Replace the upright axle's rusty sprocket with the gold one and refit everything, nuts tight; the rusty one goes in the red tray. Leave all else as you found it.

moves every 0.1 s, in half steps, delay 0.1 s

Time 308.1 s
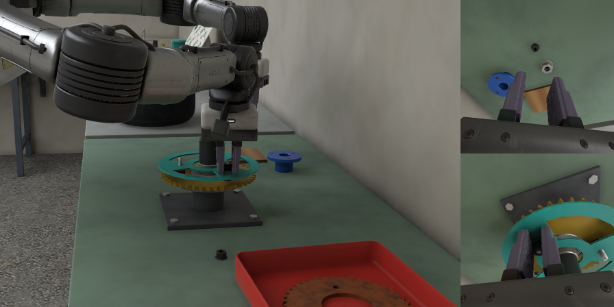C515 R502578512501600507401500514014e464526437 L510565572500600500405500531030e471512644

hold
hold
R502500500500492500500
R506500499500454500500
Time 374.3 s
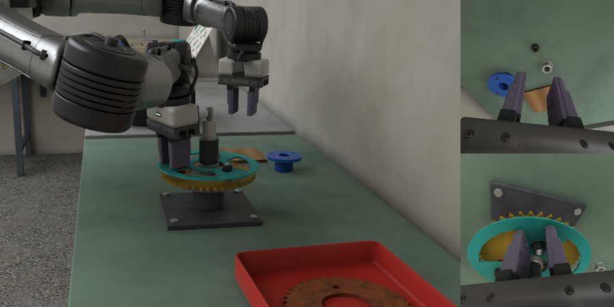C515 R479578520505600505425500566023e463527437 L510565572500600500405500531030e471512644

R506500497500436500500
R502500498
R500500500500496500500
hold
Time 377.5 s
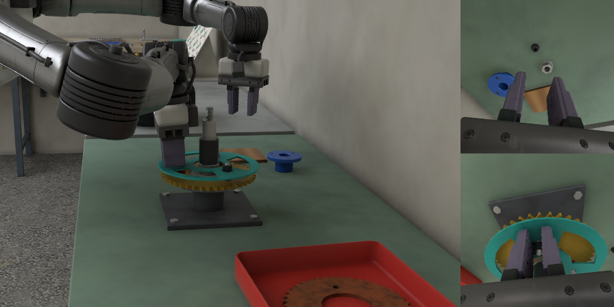C515 R478578521507600501480500598014e464531440 L510565572500600500405500531030e471512644

R500500504500538502500
R501500508500570502500
R501500510500584500500
R503500510500582500500
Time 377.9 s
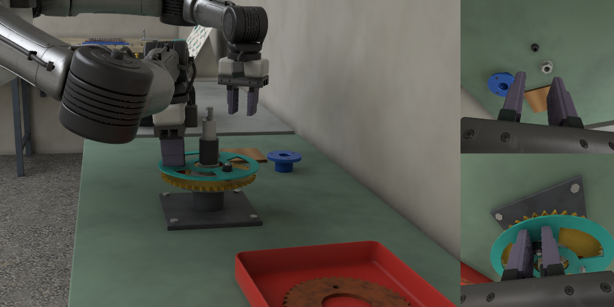C515 R478578522507600499515500599014e465534443 L510565572500600500405500531030e471512644

R503500506500554500500
hold
R500500502502506500500
hold
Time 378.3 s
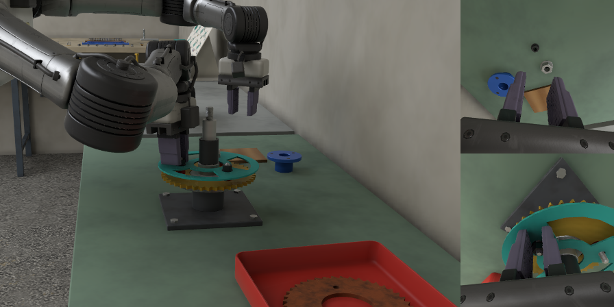C515 R479578523506600496544501590016e466536444 L510565572500600500405500531030e471512644

R500500502500502500510
R500500502500502500507
hold
hold
hold
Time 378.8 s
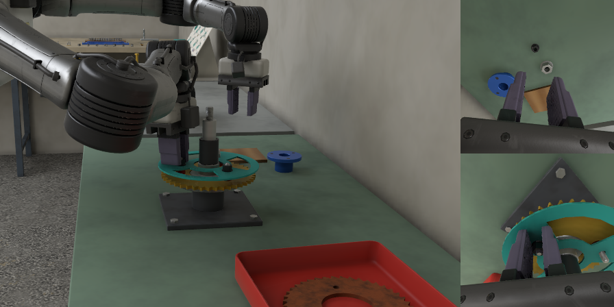C515 R479578523506600497545500589021e466536444 L510565572500600500405500531030e471512644

hold
R500498498 L500502500500498500500
R500480498 L500510502500482500500
R500458498500498500500 L499520506498460500500
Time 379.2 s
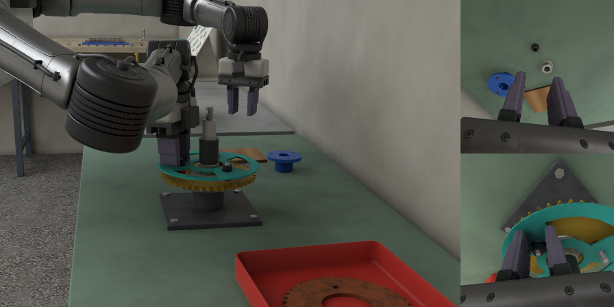C515 R479578523506600497545500589023e466536444 L510565572500600500404500529030e471513644

R505432493500492500500e512456497 L499536510496432500500
R511414487500482500500 L499550514494408499500
R517416474500462500500 L499560514494400497500
R524430461500442502500 L499566514494408497500e486540518
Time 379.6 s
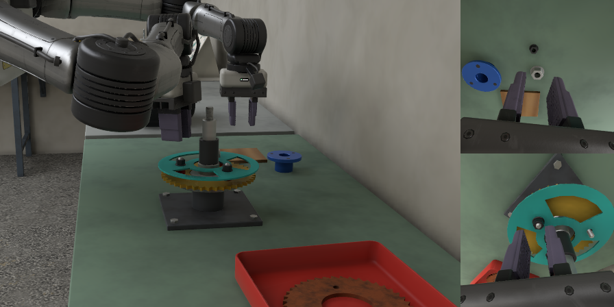C515 R480562521506600498535500594023e467525441 L510574575501600497404500473030e469521647

R533450450500426504500 L499576510496434498500e489540507
R538464444500416504500 L501582506498460498500e492546497
R540472440498412502500 L500566502498480500500e493538495
R540474440498412502500 L500540500e496520496
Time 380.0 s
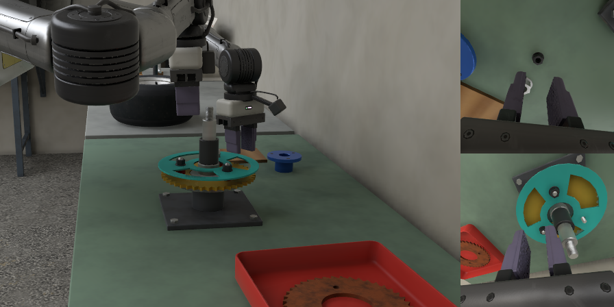C515 R488551510504600501478500598023e461518431 L509591576504600495424500434030e467530648

R540474442498412502500 L500518502
R542474439498410500500 L500508500
R540476440498410500500
R538474440496410500500
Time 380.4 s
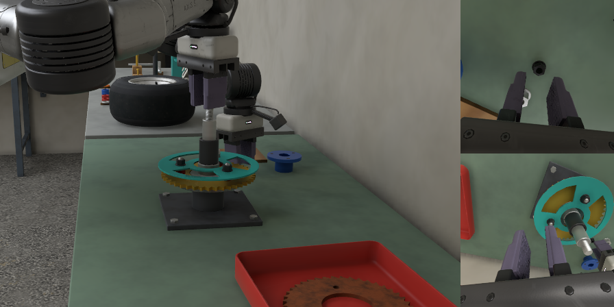C515 R496546496502600502422500563023e455514425 L509595577504600495425499434030e466531647

R540474440496410500500
R540474442498412500500
R537478446498422500500
R529482455496434498500 L500500500
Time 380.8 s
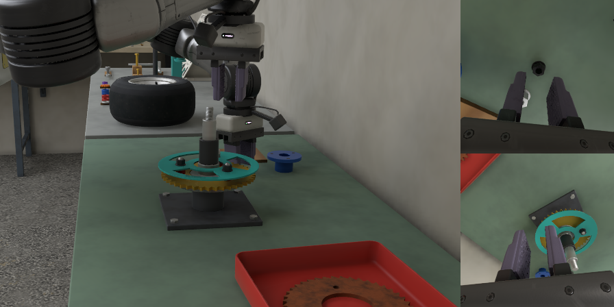C515 R505540483500600502400500502023e452512423 L509595577504600495425500434030e466531647

R521486470498452498500
R512492483498472500500
R505496491498486500500
hold
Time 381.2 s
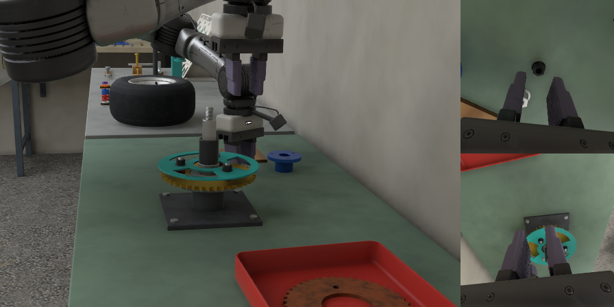C515 R509537477500600500404500471023e452511422 L509595577504600495425500434030e466531647

R500500498
hold
hold
hold
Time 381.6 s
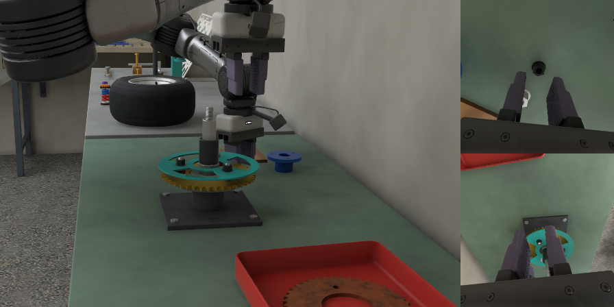C515 R509537477500600500405500470023e452511422 L509595577504600495425499434030e466531647

L500514500
L500528500500500498500
L498532500
L498528500500500500478
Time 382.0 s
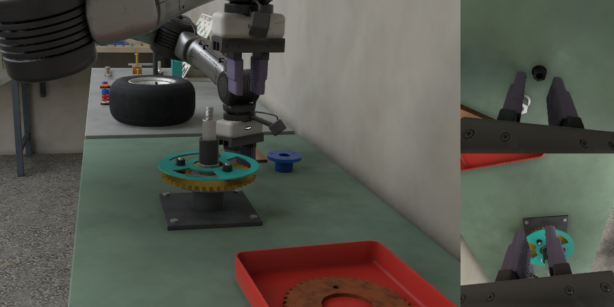C515 R509537477500600500405500470023e452511422 L509600577505600495425500434030e466533647

L500516500
L500504500
hold
hold
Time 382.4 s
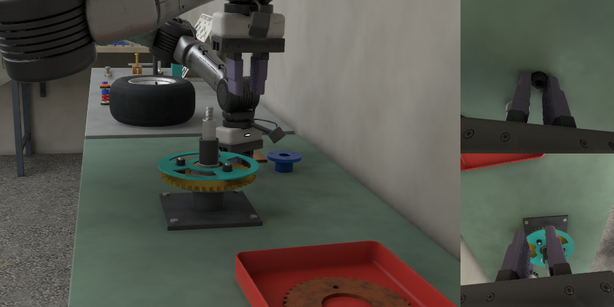C515 R509537477500600500405500470023e452511422 L509602577505600495425500434014e466534646

hold
L500496500
L500480500
L500458498
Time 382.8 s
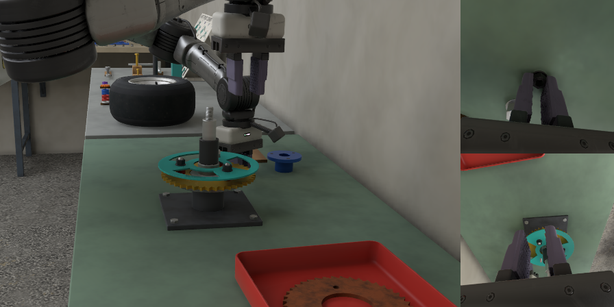C515 R509537477500600500405500470023e452511422 L509600577505600495425500434014e466534647

L496432484
L488412465
R500500500 L479412438e525452469
Re500494500 L471422417
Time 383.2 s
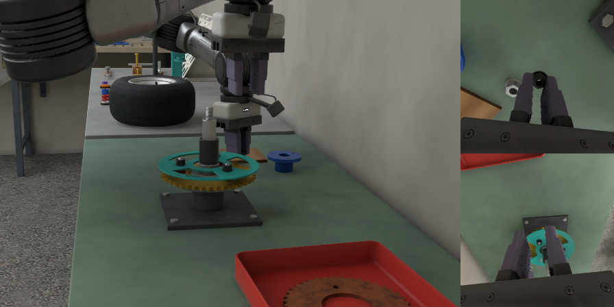C515 R509537477500600500405500470023e452511422 L507583569505600495425500434014e469525644

L468428405
L468432403
L469440411
L472452424
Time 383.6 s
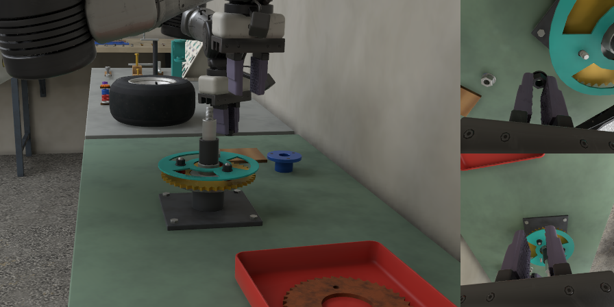C515 R509537477500600500405500470023e452511422 L499568549505600495425500434014e475518629

L480484442
L486516459
L492530479
L497528494
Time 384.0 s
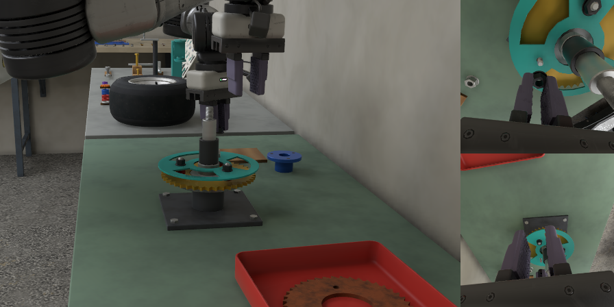C515 R509537477500600500405500470023e452511422 L496568539504600495425500434014e476519621

L502518500
hold
L500502500
hold
hold
